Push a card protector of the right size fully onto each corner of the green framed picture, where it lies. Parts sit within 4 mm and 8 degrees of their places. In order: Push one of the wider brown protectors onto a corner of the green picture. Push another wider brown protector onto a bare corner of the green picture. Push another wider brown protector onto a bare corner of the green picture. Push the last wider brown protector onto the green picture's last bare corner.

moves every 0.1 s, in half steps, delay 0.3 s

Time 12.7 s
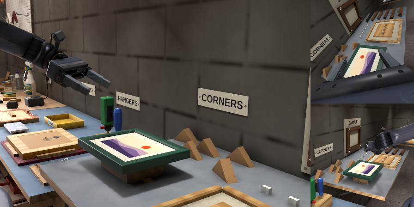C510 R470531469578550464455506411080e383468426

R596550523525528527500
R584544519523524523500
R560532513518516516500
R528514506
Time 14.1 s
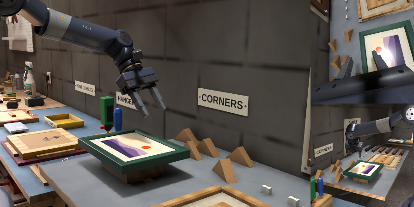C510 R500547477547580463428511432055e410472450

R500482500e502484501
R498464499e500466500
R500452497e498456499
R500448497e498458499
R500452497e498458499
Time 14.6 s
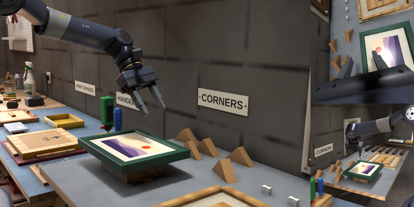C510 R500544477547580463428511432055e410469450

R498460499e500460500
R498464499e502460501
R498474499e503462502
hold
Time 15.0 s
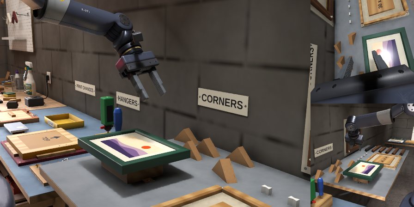C510 R500533477547580463428511432055e410460449

hold
R500500497
hold
hold
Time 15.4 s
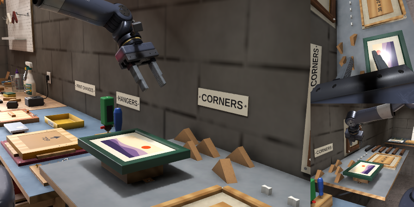C510 R500529477547580463428511432055e410455450

B501503502
B505513509
B511527520
B515539528
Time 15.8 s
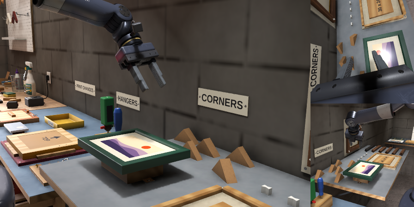C510 R500529477547580463428511432055e410455450

B517545532
B515541529
B510528520
B505513509
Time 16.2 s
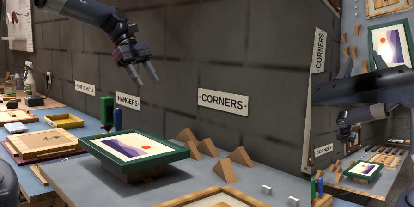C510 R494529503550580467433511426055e406455469

hold
hold
hold
hold
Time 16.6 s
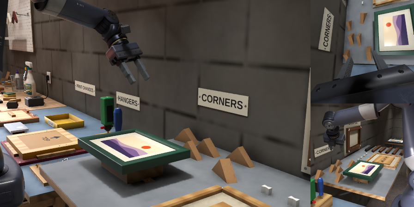C510 R489529516551580468436511424055e403455478

hold
hold
R523520515
R549544535
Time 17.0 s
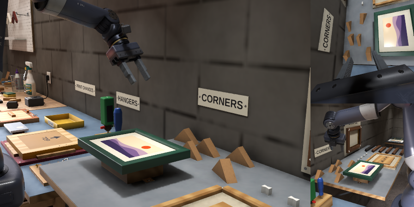C510 R489529515551580468436511424055e403455478

R566564548499502502500
R576572553
R578576552
R577580551
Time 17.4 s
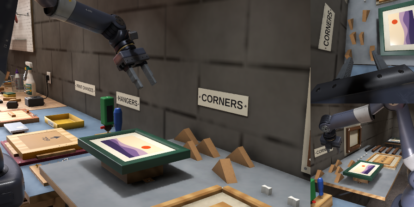C510 R499537522550580468435510424055e413460487

R571582542
R565580530
R553568513
R538552503
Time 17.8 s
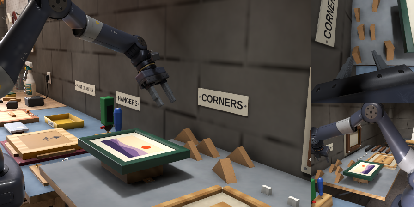C510 R515555533550580467435509425055e429475500

R518528499501498498500
hold
R500498497
hold
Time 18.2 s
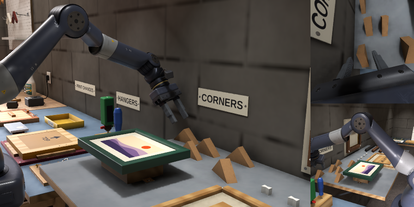C510 R524567535550580468435510424055e436485504

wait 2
R505518494
R510536490502500501497
R513540490
R513532493501500498496
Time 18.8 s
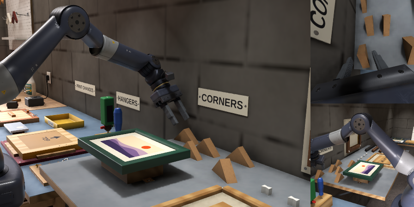C510 R524567535551580468436510424055e437486505

R510530493
R510528493500500500497
R506518495
R500504497500500500497
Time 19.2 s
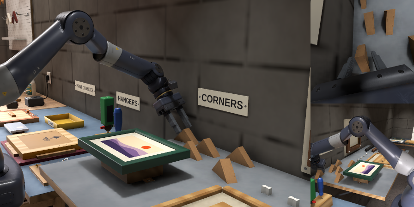C510 R527576534551580468436511424051e440490505

hold
R498498499500500500497
hold
R500498497500500500497
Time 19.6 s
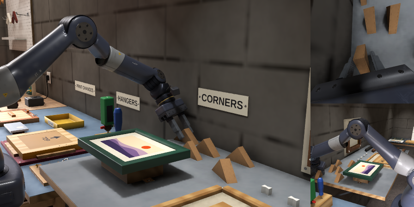C510 R528579533550580468435510424045e441491506

hold
R500498497501500498497
hold
R498498499500500500497
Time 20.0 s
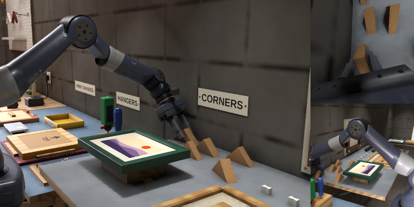C510 R529579533550580468435510424039e441492506

hold
R498498499500500500497
hold
R500498497500500500497
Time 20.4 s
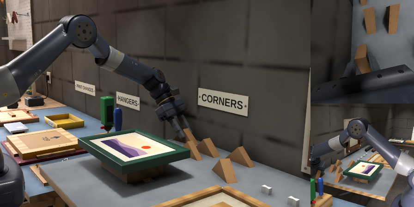C510 R529579533551580468435511424033e441491506

hold
hold
hold
R498500499500500500497
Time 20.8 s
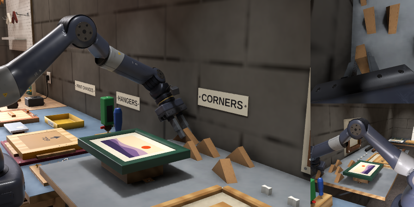C510 R529579533550580468435510424028e441491506

R498500499500500500496
R498498499500500500509
R500498497502500501509
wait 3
R482468491492496504500
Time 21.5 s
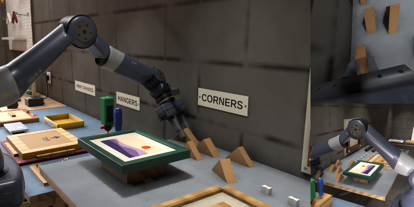C510 R529579533550581468435510424027e441491506

R463438477483492509500
R446426449477492513500
R439432421472492517500
R438442403471492518500
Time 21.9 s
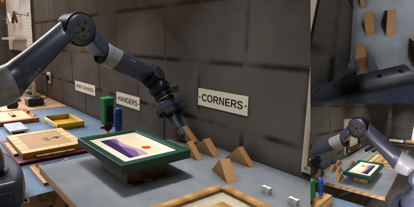C510 R525572531548580465438504422027e438487504

R438450393473492519500
R438456390473494519500
R438462387471494518500
R436468386471494518500
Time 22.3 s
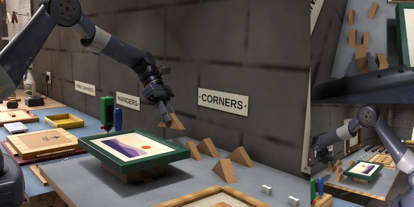C510 R512560512541577452444480420027e430473495

R436472386474494518500
R433480386473494519500
R435490390471492518500
R443506404471492518500
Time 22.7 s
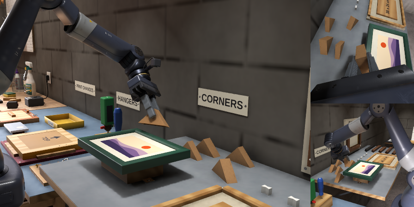C510 R498553488534571439452457423027e421463484

R452522418472492517500
R470536447479492514500
R483540472484494511500
R494526491
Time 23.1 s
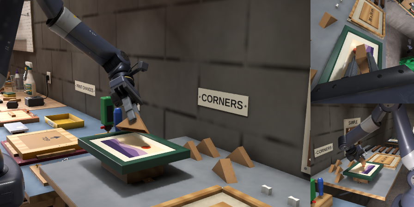C510 R485554467529561427464436432027e417459479

R500508497499500502500
hold
hold
R500506500
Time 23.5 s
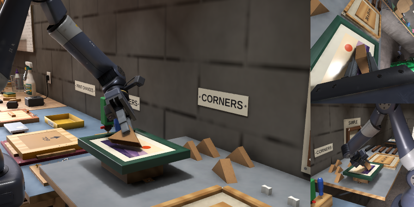C510 R483560464528558423469430436027e420462481

R500510500500500500510
R500508500500500500508
R502502504
R509498522
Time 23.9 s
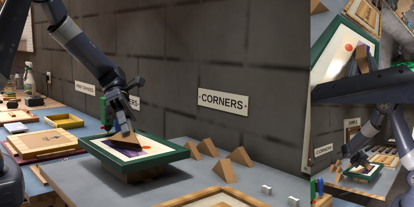C510 R484561464528558423469430436030e421462481

R518496542
R523490553505506496500
R523482553512516494500
R515474539520528490500
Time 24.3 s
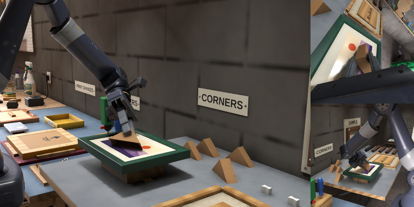C510 R486561469528558423469430436035e423464484

R506472525527538485500
R498474509531544483500
R494480495531544486509
R491484488530544487500
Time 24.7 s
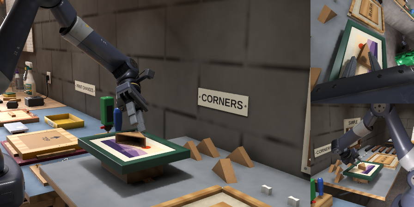C510 R489556478518566428451442435035e423465485

R491484486531546486523
R489486482529546485500
R487486480528544486530
R487488480530544487500
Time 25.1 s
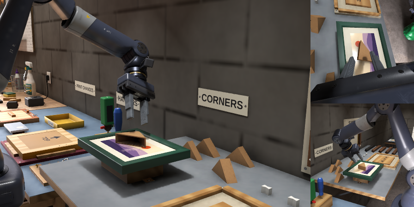C510 R488552476504581441425463445053e422462478

R490488480530546487531
R490488480530546487500
R491490483528544486521
R491492483527546488500
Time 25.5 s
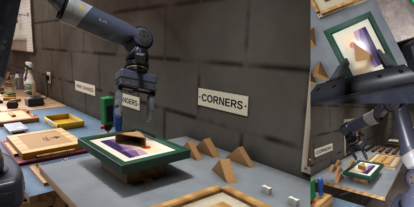C510 R485549472496592461407482468089e417458470

R493496482528546489500
R495502484530544487500
R495506486528544489500
R496516489526542489500
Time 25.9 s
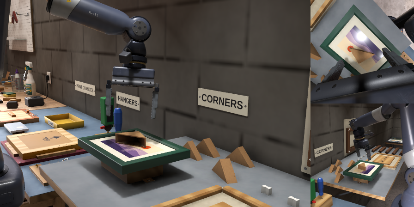C510 R484548469495599484400495500110e412455463

R498526493523540490500
R500532497520534493500
R500534500516526495500
R500522500508514496500
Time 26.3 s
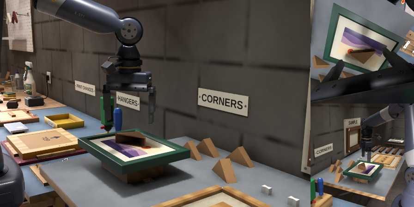C510 R483552466502600504405501532110e408454459

hold
hold
R505516514
R509532524499500502500
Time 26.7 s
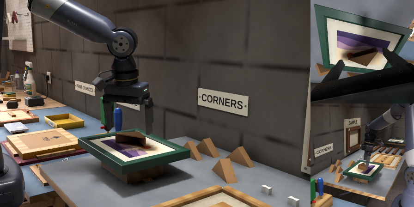C510 R483556466506599511410500543110e409454458

R507540518
R502538504500500500482
R498526499
R498508499
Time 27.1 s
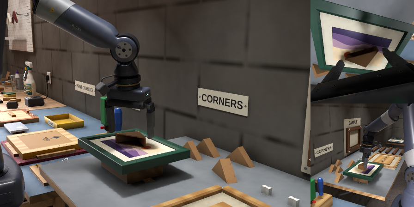C510 R485562470505599511410500543110e413455459

hold
hold
R500472507500496500496
R500446523500492500500
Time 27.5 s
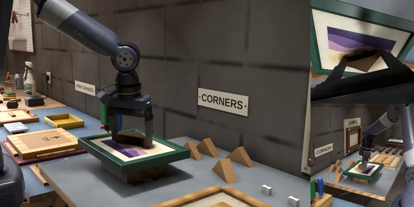C510 R485565470505599511410500543095e415456459

R502444554501488498500
R503462585501486498500
R504482604502484501500
R503498608502484501500
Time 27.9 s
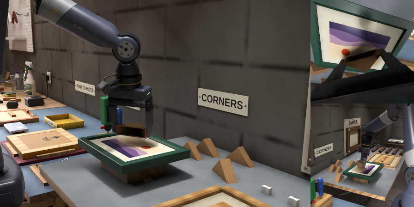C510 R485557476505599511408500538095e411455461

R503510608503484500500
R502520602503484500500
R503536585502484501500
R501550564502486501500
